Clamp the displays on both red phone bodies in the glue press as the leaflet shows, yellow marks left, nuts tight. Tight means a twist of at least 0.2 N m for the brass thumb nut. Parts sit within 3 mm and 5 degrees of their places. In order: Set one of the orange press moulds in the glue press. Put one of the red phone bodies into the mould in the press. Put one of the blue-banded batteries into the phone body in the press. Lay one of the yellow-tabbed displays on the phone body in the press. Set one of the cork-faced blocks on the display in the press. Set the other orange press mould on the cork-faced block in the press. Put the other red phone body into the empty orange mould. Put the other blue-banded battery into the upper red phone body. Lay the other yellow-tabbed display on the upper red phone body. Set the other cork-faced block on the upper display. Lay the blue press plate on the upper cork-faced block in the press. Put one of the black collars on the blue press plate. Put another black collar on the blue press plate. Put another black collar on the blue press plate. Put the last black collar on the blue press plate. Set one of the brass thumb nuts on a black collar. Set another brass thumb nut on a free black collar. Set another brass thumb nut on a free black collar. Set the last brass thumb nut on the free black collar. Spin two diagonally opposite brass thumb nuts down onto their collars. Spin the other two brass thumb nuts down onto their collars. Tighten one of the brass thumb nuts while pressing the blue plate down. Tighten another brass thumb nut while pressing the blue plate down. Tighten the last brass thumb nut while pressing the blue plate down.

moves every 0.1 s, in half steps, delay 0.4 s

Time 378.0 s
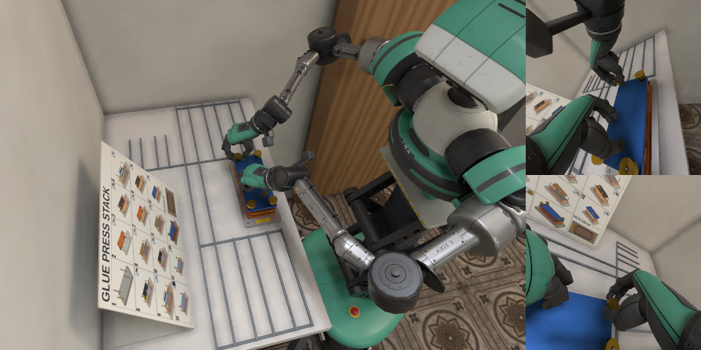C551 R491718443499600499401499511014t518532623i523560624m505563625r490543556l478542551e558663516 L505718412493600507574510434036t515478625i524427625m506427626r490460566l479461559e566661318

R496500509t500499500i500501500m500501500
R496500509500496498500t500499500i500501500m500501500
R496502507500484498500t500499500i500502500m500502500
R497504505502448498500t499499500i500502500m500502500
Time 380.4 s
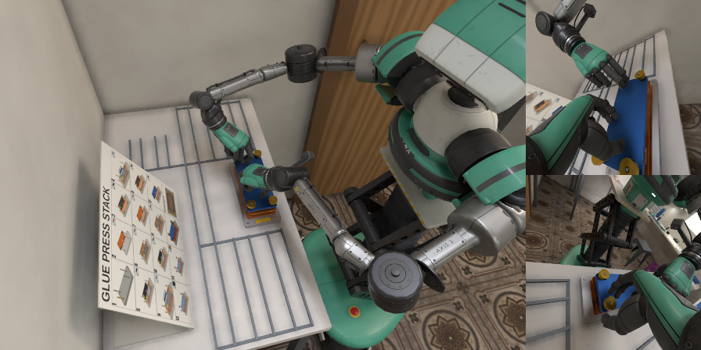C551 R491717443501600499592498461037t515521625i524573625m506572625r490540566l479539559e538662490 L505718412493600507574510434037t516479624i524427625m506427626r490460566l479461559e567661318

Rt500503500i500499500m500498500
R500502502t500509500i500493500m500493500
R502502502t500513500i500489500m500489500
Rt500508500i500489500m500490500
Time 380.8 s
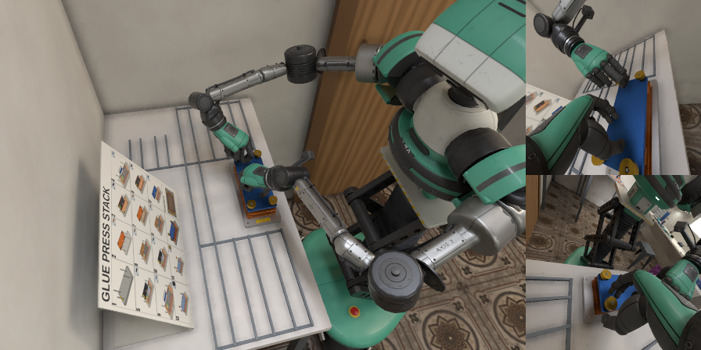C551 R491717444501600499593499463037t515521625i524573625m506572625r490540566l479539559e537662488 L505718412493600506574510434037t515479625i524427625m506427626r490460566l479461559e567661318

Rt500505500i500495500m500495500
Rt500506498
R498502502t502520493i499493497m499492496r500500498l500500498
Rt503532487i498487495m499486493r500500497l501500497
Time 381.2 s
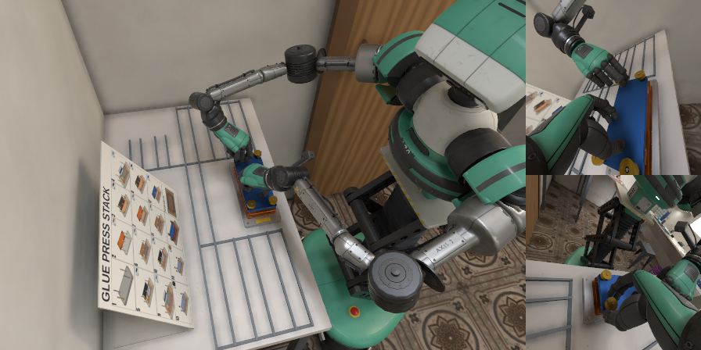C551 R492717444501600500593499462021t515529625i524565625m506565625r490540566l479539559e537662489 L505718412493600506574510434037t515479625i524427625m506427626r490460566l479461559e566661318

Ri498487495m499486493 Lt501500500
R500500500500506500500t504531487i498487495m500485493r500500497l501501497
R500500500502528500500r500500497
R500500500500552500500l500500498 L500518500t501499500
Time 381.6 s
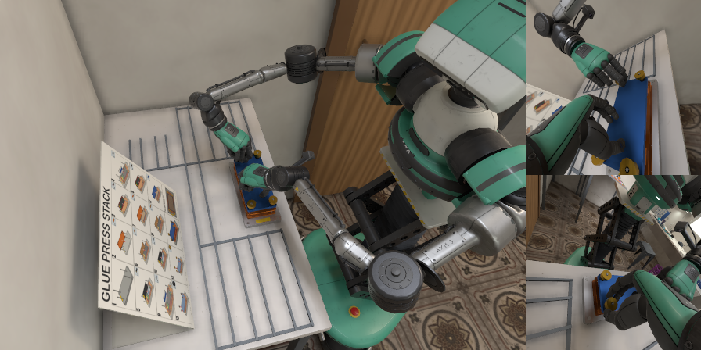C551 R492717444501600500593499462017t515531624i524562625m506563625r490540565l478539558e537662489 L505718412493600507574510434037t515479625i524427625m506427626r490460566l479461559e566661318

R500500500500564500500t505530487i497488496m499486494r500500497l500500498
R500500500498566500500t506529488i497489496l500500498e531498557
R500500498498566500500t508527489i497490497m499487494r500501497l500501498
R498500498500566500500t508526490i497491497l500501498
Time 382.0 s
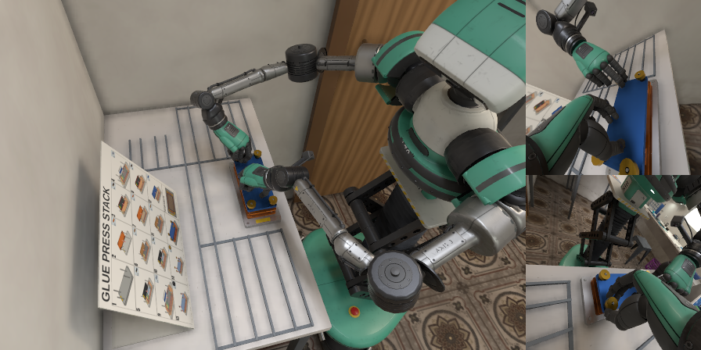C551 R492718444501600501587500450016t513531624i525561624m507563625r490540561l479540555e538663491 L505718412493600507574510434038t515480624i524427625m506427626r490460566l479461559e566661318

R498500498500566500500t509525491m500487495 Lt502498500
R498500498498566500500t508524491m500488495r499501498
R496500497498566500500l500501499
R498500500500562500500t510524491i498491497m499489495r499501499 L500518500
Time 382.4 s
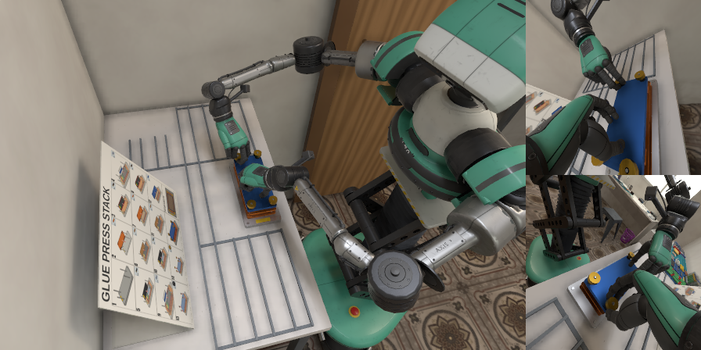C551 R492717444501600500554500416016t512532624i524561625m506563625r490541558l479540553e545663502 L505718412493600506574509434038t515480624i524427625m506427626r490460566l479461559e566661318

R500500500500546500500r500502499
R498500500500530500500t513523492
R498500498500524500500t515523492
R500500498500522500500t516523492
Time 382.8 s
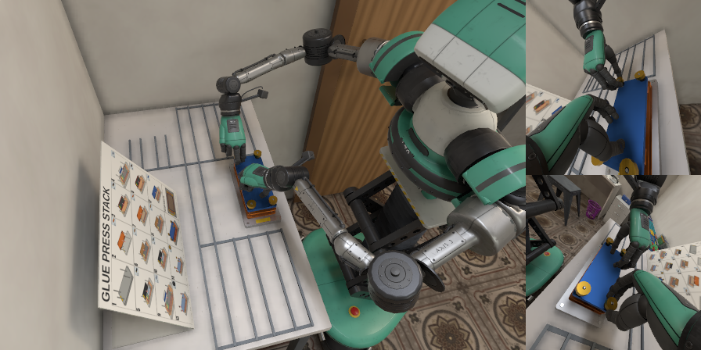C551 R491717444501600500515500401016t511531624i523562625m507563625r490541556l478541551e553662512 L505718412493600506574510434038t515480624i524427625m506427626r490460566l479461559e566661318

R502500498500522500500 Lt502497501
R502500498500522500500t517523492i498490497m499492497
R500500498500522500500
R498500498500522500500
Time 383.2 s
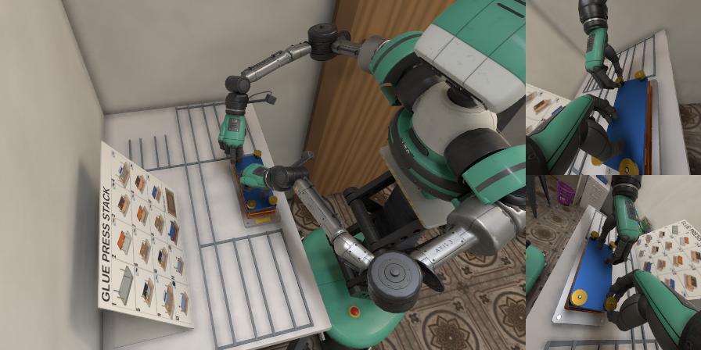C551 R491717444500600500486500401015t508532624i524562625m506561624r490543556l478542551e557660516 L505718412493600506574509434038t515480624i524427625m506427626r490460566l479461559e566661318

R496500499500522498500t507525490i498490496m500490496e508486510 L500520500t502497500
R496500499500522500500
R494500501500522500500t497520492m500489495
R494500501500526500500t495521491i498491496m500487494
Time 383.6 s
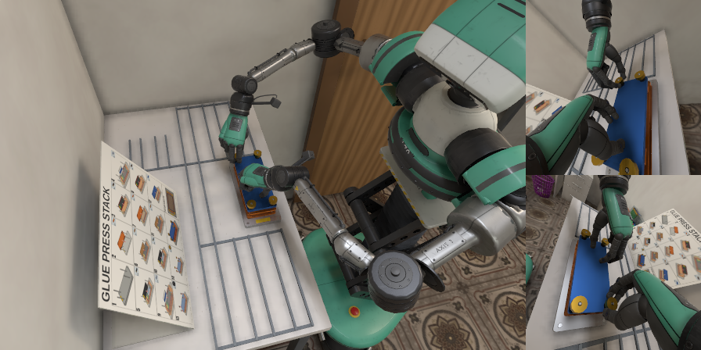C551 R492717444500600499471499404016t517530625i524561625m505562625r490543556l478542551e560659519 L505718412493600506574509434037t515479625i524427625m506427626r490460566l479461559e566661318

R491500502502542500500t493523490m500488494
R493500507502558500500t493516493i499493498m501488495 Lt502499500
R490500508502566500500t493515494
R490500508502566500500t494514494m500488495
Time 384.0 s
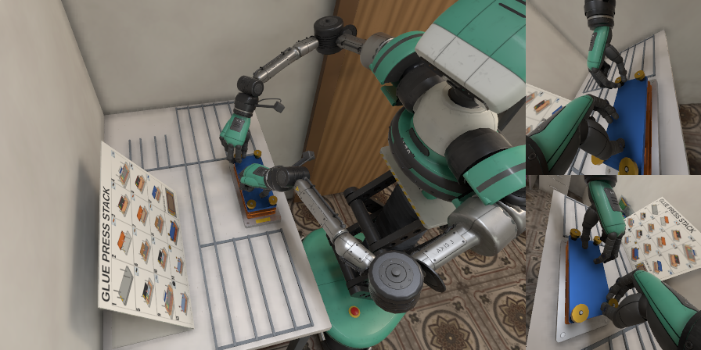C551 R492717443501600498456499410003t527541621i523557623m505561624r490543556l478542551e562657521 L505718412493600506574510434036t515478624i524427625m506427626r490460566l479461559e567661318

R490500510502566500500t493512495i499496499m499489496
R491502513502568500500t493507497
R491502513502568500500t493500501i500498500m499492498 Lt501500501
R493504515504568499500t493496502i500499500m499493498 Lt500500501
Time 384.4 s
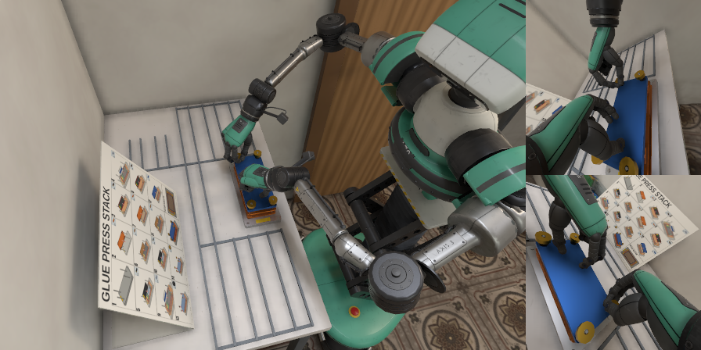C551 R492717442501600499424500435000t525544621i523555623m507562625r490543556l478542551e564655522 L505718412493600507574510434036t515478624i524427625m506427626r490460566l479461559e567661318

R493506517504568499500t492494503i501500500m500494498
R495506517504564499500t492493503i500501500m500494498r500500501e473522472
R497508516504540499500t491493502m500495498r500499502l501499502
R497508514504516499500t491493502i500501500m499496498r500499503l501499503
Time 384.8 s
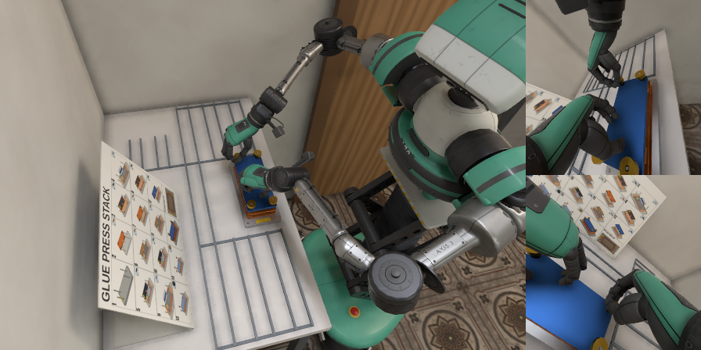C551 R492717441500600497403499476000t523548620i523557624m506562626r490543556l478542551e562658521 L505718411493600507574510434036t516478624i524427625m506427626r490460566l479461559e567661318

Rr500499504l501499503
Rt491494502i500501501r500499504l500499503
Rt492494502r500500502
R501502515t491491502i500503500m500499499r500500502
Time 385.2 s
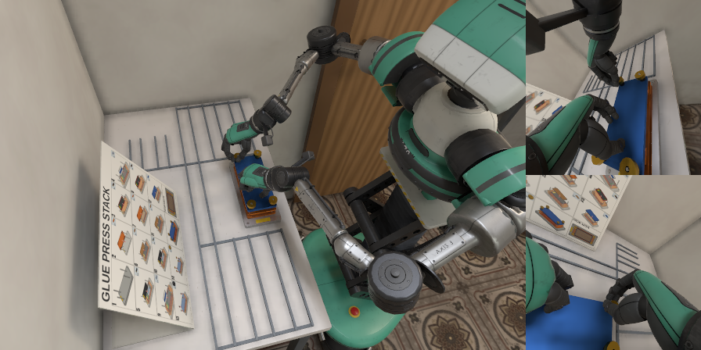C551 R491716442499600498401499510002t524543622i523558625m507563627r490543557l478542551e558662516 L505718412493600507574510434037t516479625i524427625m506427626r490460566l479461559e566661318

R501496515t491485502i501508500m500505499r500499503l500500502 Lt499500500
R500490512t491480502i501512500m500509499r500498504l500500503
R500488512t491480502i500511500m500509499l500500502
R496488507502484498500t494487500m500506500r500500502l500500502 L500518500
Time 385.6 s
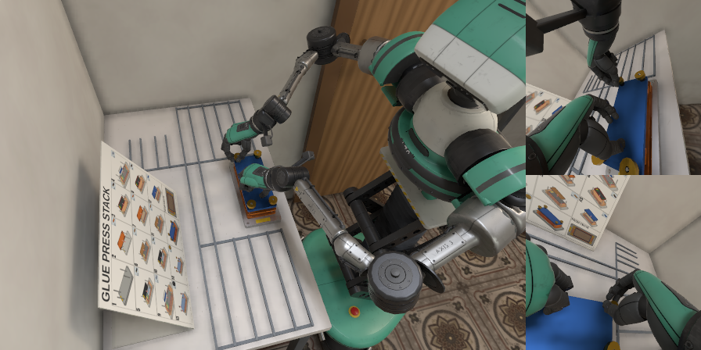C551 R491716442499600498401499512004t524542622i523559625m506563626r490541561l478540555e557663515 L505718412493600507574510434037t515479625i524427625m506427626r490460566l479461559e566661318

R497492504502466500500t498495500 Lt502499500
R497496504502448500500t500499500
R499500506502434500500t501501500l501499501 L498520500
R499502506500428500500
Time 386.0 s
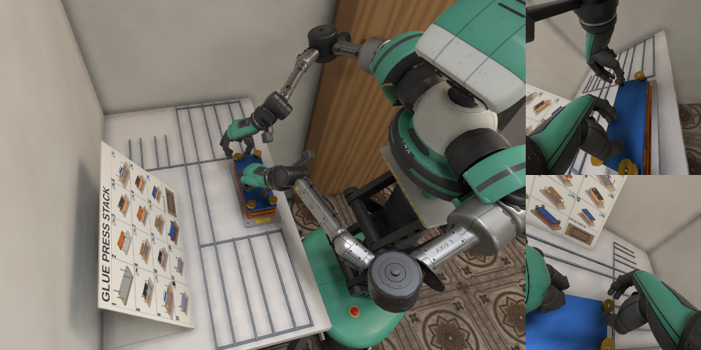C551 R491714444500600499401500512031t516525624i524570625m506571625r490540565l478540558e558662516 L505718412493600507574510434038t514480624i524427625m506427626r490460566l479461559e566661318

R499502506500426498500
R497502505500426498500
R495502505500426500500 Lt502499501
R497502505500426502500
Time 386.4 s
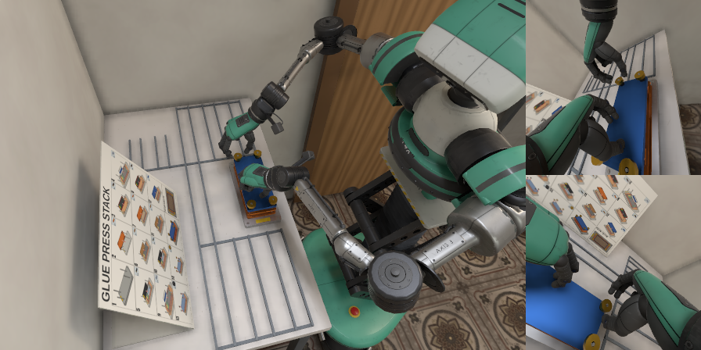C551 R491713444500600500404500470038t515520624i523573625m506573625r490540566l479539559e562657521 L505718412493600507574510434038t515480624i524427625m506427626r490460566l479461559e566661318

R497502504500426502500
R498508502500444500500
R498518502500470500500 L500520500
R500524502500488500500
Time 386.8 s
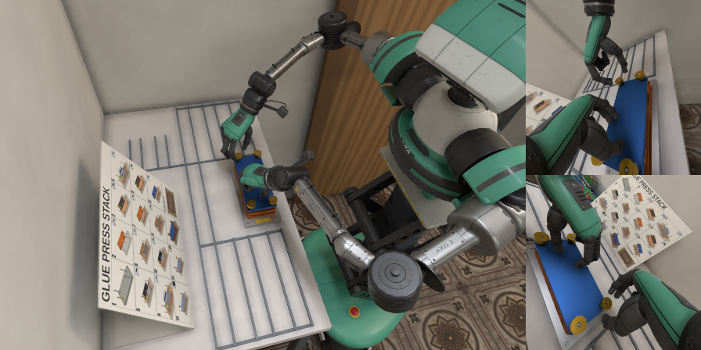C551 R491713445500600501433500426038t515520624i523573625m506573625r490540566l479539560e565654523 L505718412493600507574510434038t515480624i524427625m506427626r490460566l479461559e566661318

R500526502
R498518500
Lt502498500
hold
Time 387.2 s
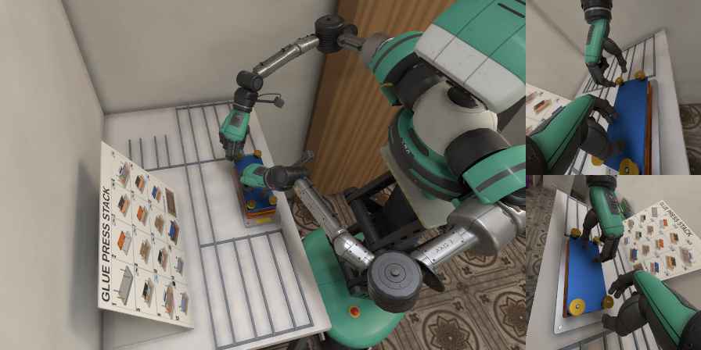C551 R491715445499600500461500408038t515520624i523573625m506573625r490540566l479539560e562656521 L505718412493600506574510434038t515480625i524427625m506427626r490460566l479461559e566661318

hold
R497498493500500498500t500503500i500498500m500497500
R498496489499500496500t500508500i500492500m500491500
R498498491t500511500i500489500m500488500
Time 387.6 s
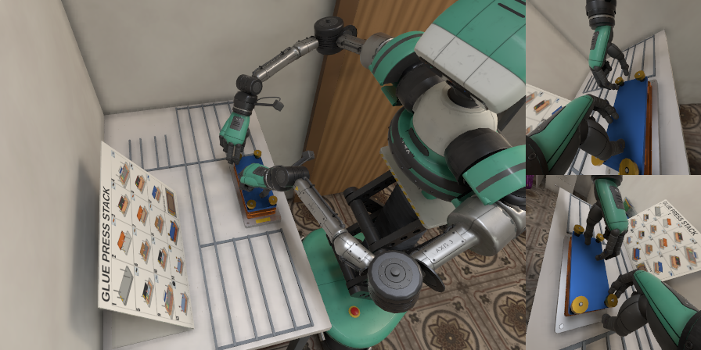C551 R491718445499600500462500407038t515520624i523573625m506573625r490540566l479539560e562657521 L505718412493600506574510434037t515480624i524427625m506427626r490460566l479461559e566661318

Rt500510500i500489500m500490500
Rt500503500i500496500m500495500
Rt501505499m500497499
R498502500500502498500t502519493i499492497m499490495r500500498l500500498
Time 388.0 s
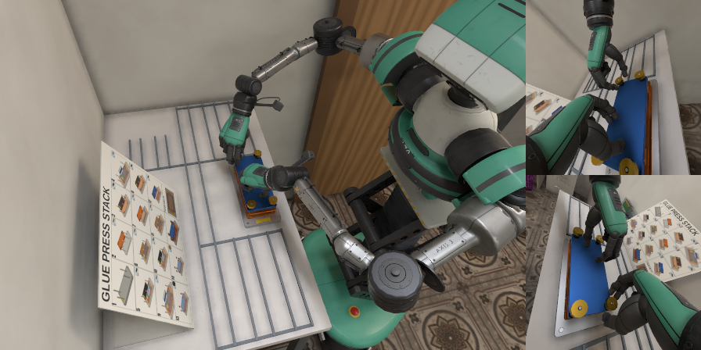C551 R492717444500600500462500407028t515525624i524568625m506567625r490540566l479539560e561658520 L505718412493600506574510434037t515479624i524427625m506427626r490460566l479461559e566661318

R498502500500512498500t504532487i498485494m499484492r500500497
R498502500498524500500t504535484i497483493m499482491l501500497
R498500500498530500500t505536484i497483493m500482491r500500497e508486510
R496500499500528500500i497483494r500500497l501501497
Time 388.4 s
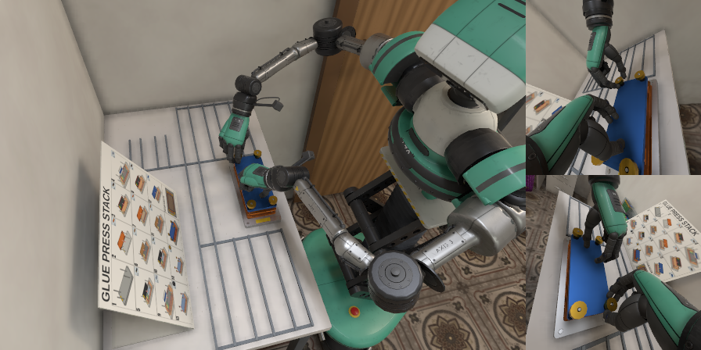C551 R492717444500600500462500408020t515528625i524563625m506563626r490540566l479539560e561658520 L505718412493600506574510434037t515479624i524427625m506427626r490460566l479461559e566661318

R496500499500518500500t508535484m499481491
R498500500t509533486i497486495m497483492r500500497l500500498
Rt509530488i497488496m497485493l500500498
Rt509527490i497490496m498486494r500501497l500500498
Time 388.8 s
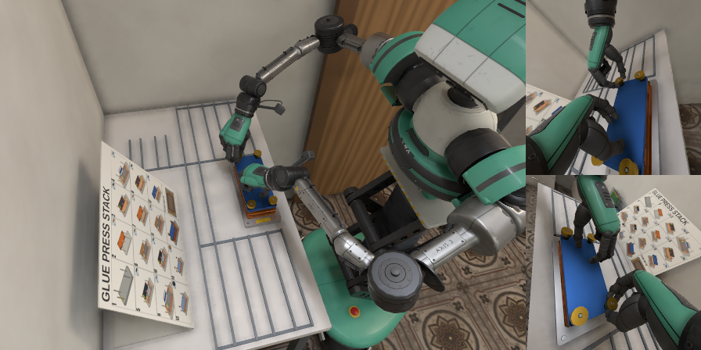C551 R492717444501600499447500415016t512530624i524561624m507562625r490540562l479539556e562656521 L505718412493600506574510434037t515480624i524427625m506427626r490460566l479461559e566661318

R496500499500502500500t510523492i498491497m499487495l500501498
R496502499500514500500t510522493i498492497m499488495 Lt503497501
R496502499500528500500t509522493r499501498l500501499
R496502501500524500500t506521493m500489495l500501499
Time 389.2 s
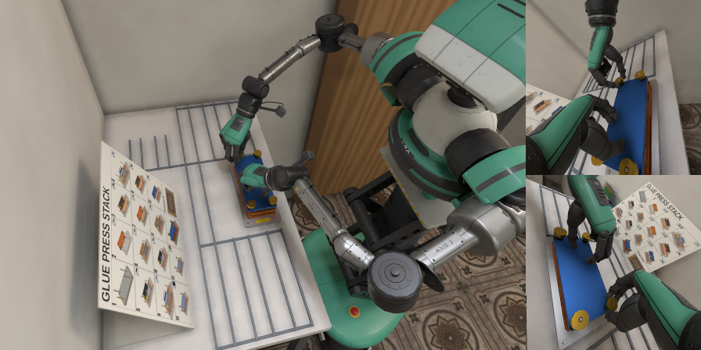C551 R492717444501600499443500418016t511530624i524560625m506562625r491540559l479540554e563656522 L505718412493600506574509434037t515480624i524427625m506427626r490460566l479461559e566661318

Rt501521493m500488495r499501499
Rt501523491i499493497m500487494r500502499l500501499
Rt501524491i499492497m499486494
R495500503502502500500 Lt503498500
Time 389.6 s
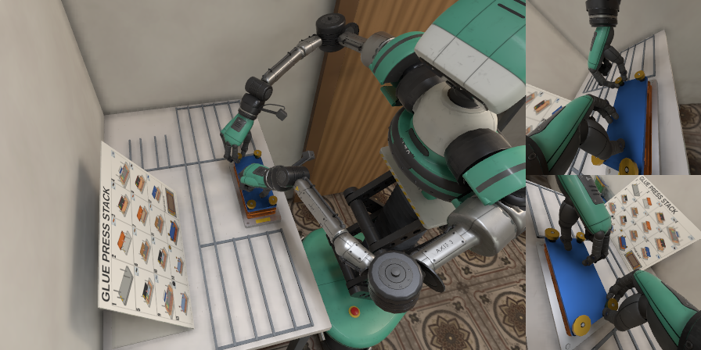C551 R492717443501600499434500425015t518530624i523559624m506562625r490541557l479541552e563655522 L505718412493600506574510434037t515479625i524427625m506427626r490460566l479461559e566661318

R495500503502516500500t501525490m499485493
R493502503500536500500m499485493
R493502503500548500500
R493500503500552500500 Lt502499499
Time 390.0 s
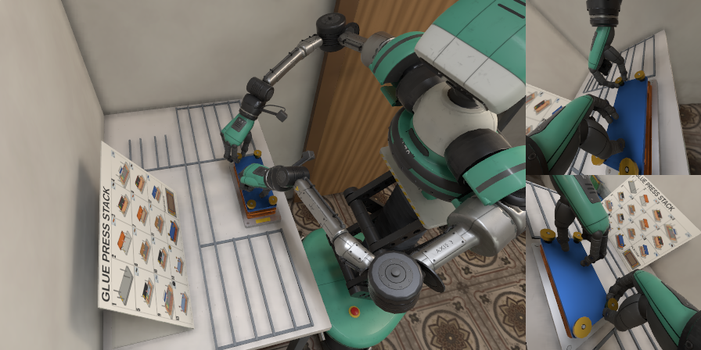C551 R492717443501600499432499427015t518530624i524559624m507562625r490543556l478542551e564655522 L505718412493600506574510434037t515479625i524427625m506427626r490460566l479461559e566661318

R493500505500554500500
R491500504500554500500t507525491i499495498
R491500506502544500500t509524491i499497499m498482492
R498502502500482500500 Lt502499501
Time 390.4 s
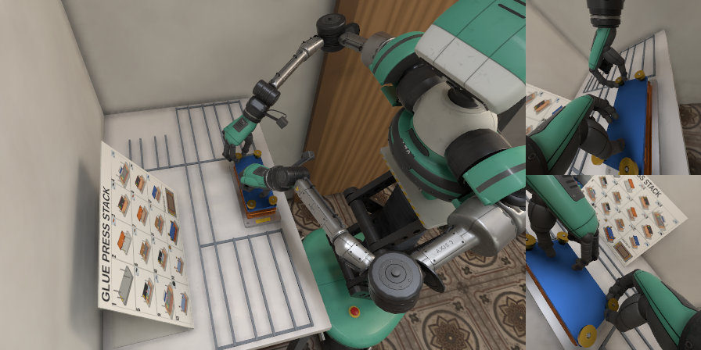C551 R492717443500600499416500446015t513530624i524558624m507564626r490543556l478542551e564656522 L505718412493600506574510434036t515479625i524427625m506427626r490460566l479461559e566661318

Rt511525491m499483492
hold
Ri498494498
R498502498
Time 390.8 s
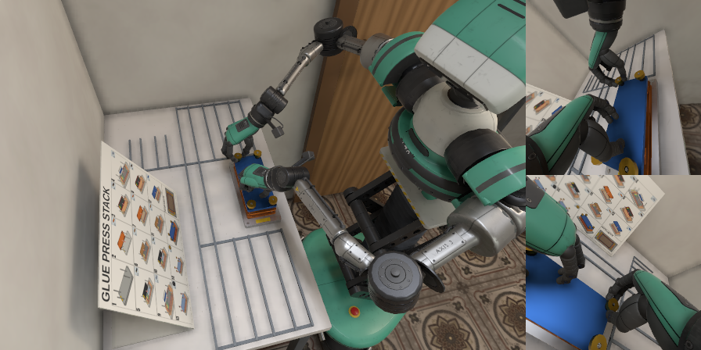C551 R492717443500600499404500472016t510530624i524557624m506564626r490543556l478542551e562658521 L505718412493600506574510434037t515479623i524427625m506427626r490460566l479461559e566661318

R498502498500510498500 Lt503497501
R498502500500524498500t509524492m499484493
R496502501502528498500
hold
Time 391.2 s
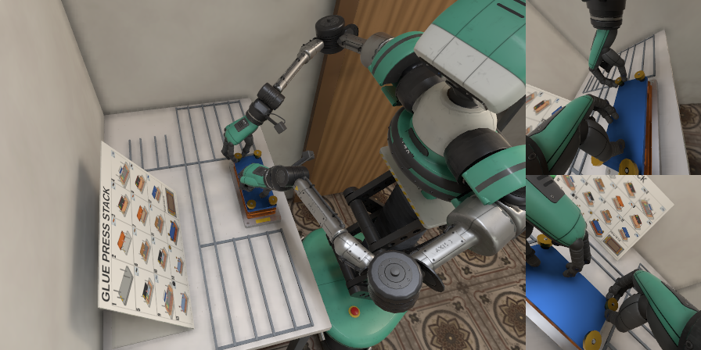C551 R492717443500600499409499459016t513530624i524559624m507563626r490543556l478542551e564657522 L505718412493600506574510434038t515480624i524427625m506427626r490460566l479461559e566661318

hold
R497502504500502500500t499518493i499497499m499484492
Rt498517493
Rt497517494
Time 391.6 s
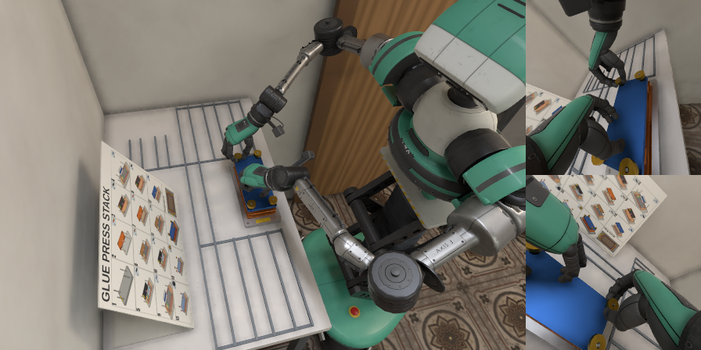C551 R492717443500600499404500472012t520533624i523557624m506563626r490543556l478542551e562658521 L505718412493600506574510434037t515479625i524427625m506427626r490460566l479461559e566661318

R497502505t498511496i499498499m500489495
R496502511t500503499i500499500m500497499
R495502515500500500500t501500500i500501500m500501500
R495502515502494500500t500499500i500501500m500501500
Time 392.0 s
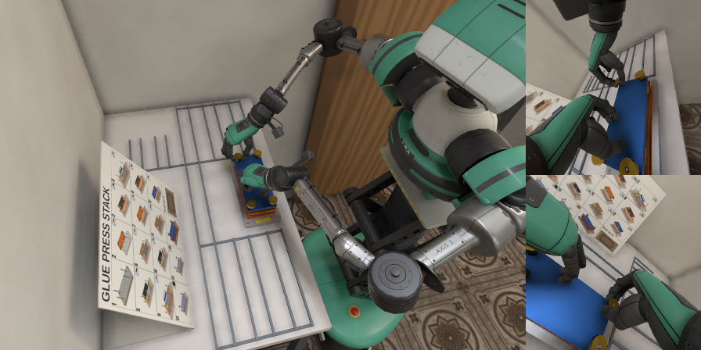C551 R492717443500600499404500472012t521533623i523557624m506563626r490543556l478542551e562659520 L505718412493600506574510434037t515479625i524427625m506427626r490460566l479461559e566661318

R493502513502482500500t500498500i499502500m500502500 Lt502499500
R494502511500454500500t499497500i499501500m500502500e510478512
R494502509500430500500t497493501i500507500m500506500r500499502l500499501e510476512 Lt501500500
R495502507500420500500t494489501i500511500m500507500r500496504l501497503
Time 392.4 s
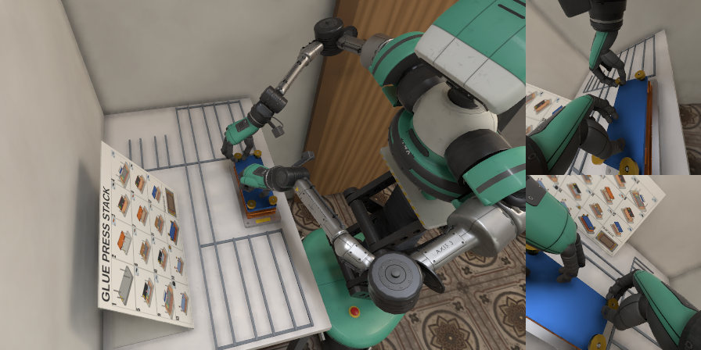C551 R492717443500600499404500471015t522532624i524559624m506565626r490543556l478542551e563658521 L505718412493600507574510434036t516478625i524427625m506427626r490460566l479461559e566661318

R495502505500418500500t494490500i499511499m500505499r500499505l500499504
R496502501498418500500t496495500i499508500r500499503l500499503
R496500499498436500500t498499500i500502501r500500506l500499506
R496500499498468500500t499501500i500499501
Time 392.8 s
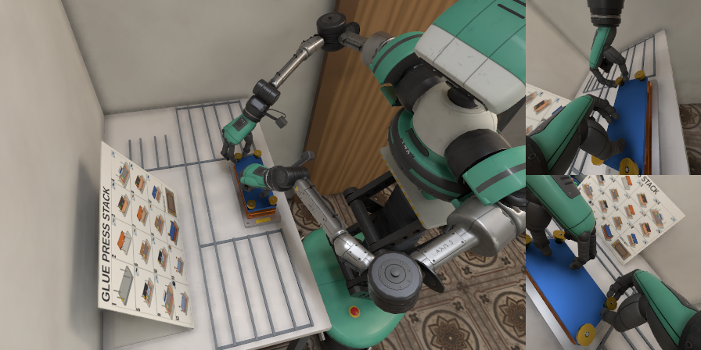C551 R491717444500600500421500438025t521527624i524566625m506569626r490543556l478542551e564655523 L505718412493600506574510434037t515479624i524427625m506427626r490460566l479461559e566661318

Rr500499505 Lt502498500
Rr500500502 Lt502498500
R500502502500500500500i500499500
hold
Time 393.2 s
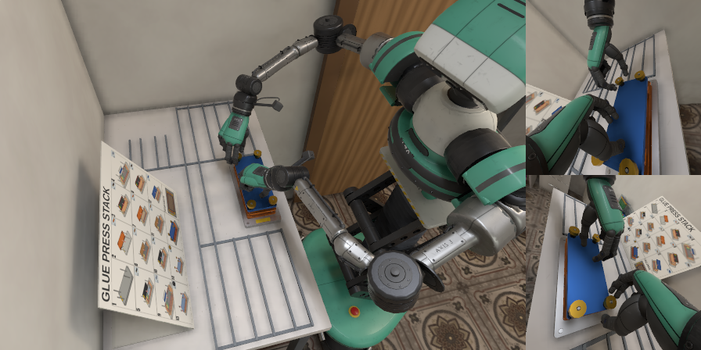C551 R491717444500600499461499408039t516520624i524575625m506573625r490540563l478539557e561656521 L505718412493600506574510434038t515480624i524427625m506427626r490460566l479461559e566661318

R498502500
Rt500504500i500495500m500496500
R500502498t500510500i500490500m500490500
R500502498t500511500i500488500m500488500
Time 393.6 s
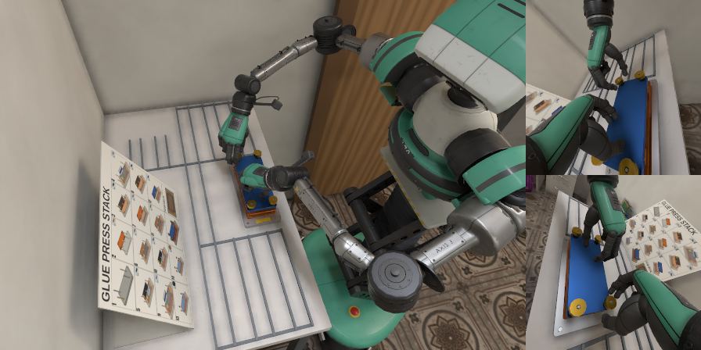C551 R491717445500600499462499408037t515520624i523573626m506573625r490540566l478539559e561656520 L505718412493600506574510434037t515479624i524427625m506427626r490460566l479461559e566661318

Rt500510500i500494500m500495500
Rt500504500i500499500
Rt501510497i499493498m500495498r500500499
Rt502523491i498486495m499488495r500500497l501501498
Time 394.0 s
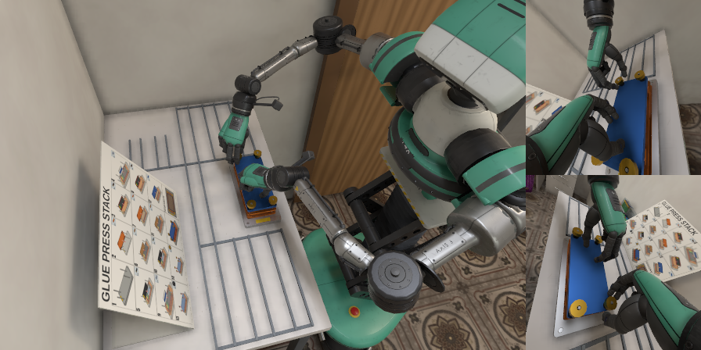C551 R491717444500600499462499408025t515526624i524566626m506566625r490540566l478539559e561656520 L505718412493600506574510434037t515479624i524427625m506427626r490460566l479461559e566661318

R498502500500502500500t504532486i497481493m499483492 Lt503498501
R498502500500514500500t504530487m499485493r500500497l501501497
R498500500500526500500t505531486i497481493m500484493r500500497 Lt503497501
R498500500500530500500l500500498
